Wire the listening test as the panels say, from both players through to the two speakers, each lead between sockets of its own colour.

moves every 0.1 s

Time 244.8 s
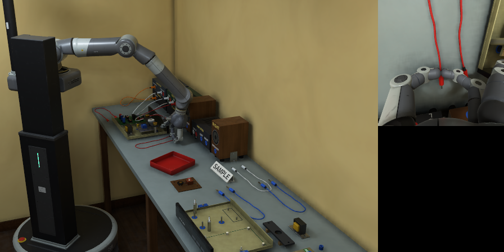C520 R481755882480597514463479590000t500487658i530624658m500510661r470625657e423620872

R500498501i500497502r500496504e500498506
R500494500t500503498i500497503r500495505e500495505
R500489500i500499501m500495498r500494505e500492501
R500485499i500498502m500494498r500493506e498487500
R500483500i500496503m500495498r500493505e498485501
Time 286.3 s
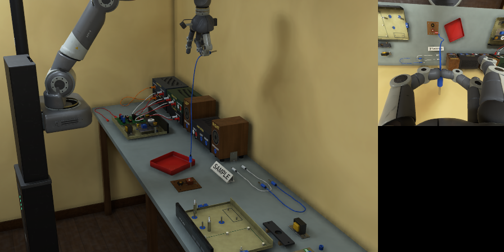C520 R514608775500600506463495593000t500488658i530594676m500509660r470594676e419546749

R457500562
R457499562500500502500
R456499561
R457500560
R458500559
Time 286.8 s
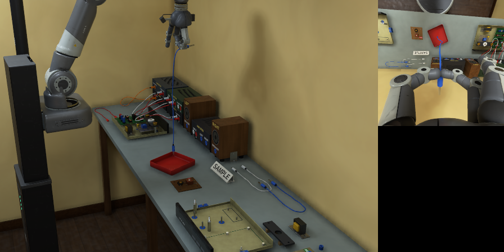C520 R490609809498600505463494593000t500488658i530595676m500509660r470594676e405541757

R460499556
R464499552
R466500548
R470500543
R473500538
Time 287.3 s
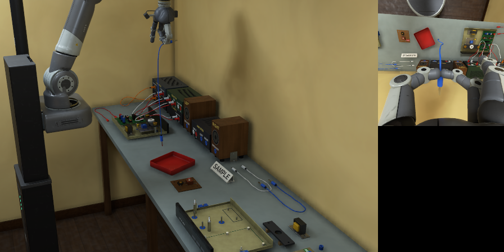C520 R471608835498600505463494593000t500488658i530595676m500509660r470594676e400540763

R477500533
R480499528
R483500523
R486503519e496502509
R492513515
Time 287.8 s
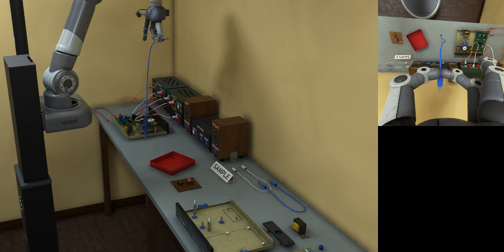C520 R461610849498600506463494593000t500488658i530595676m500509660r470594676e399541769

R497525511
R505542505
R511554502
R516561500502500500500
R518564499504499501500
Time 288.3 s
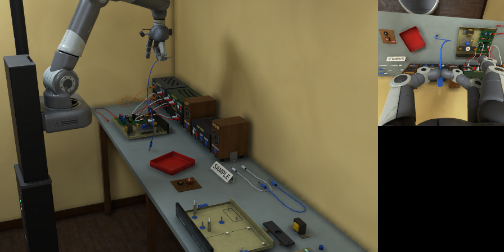C520 R466637852497600507462493592000t500488658i530595676m500509660r470594676e404545773

R519566498505499501500
R520565498505500501500
R520565499506499502500
R520565499506499502500
R521565499507499502500
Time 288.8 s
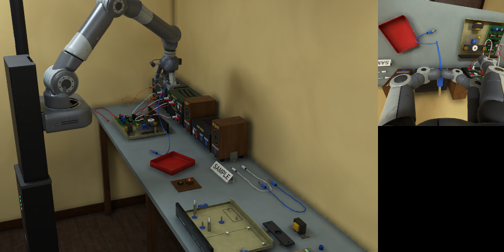C520 R476673852492598516461483591000t500488658i530595676m500509660r470594676e420555777

R521565499507499501500
R521565499507499501500
R521565500506499502500
R521565500506499502500
R521565500506500501500
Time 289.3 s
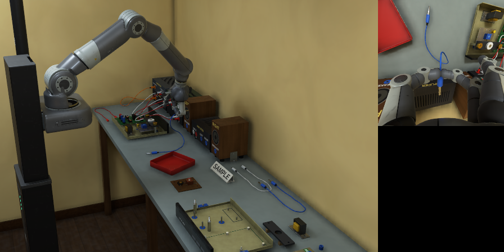C520 R487708852487596526461472588000t500488658i530595676m500509660r470594676e441577779

R521565500504500500500
R521564501e523553508
R519557502502500499500e517549508
R516549503
R512537501
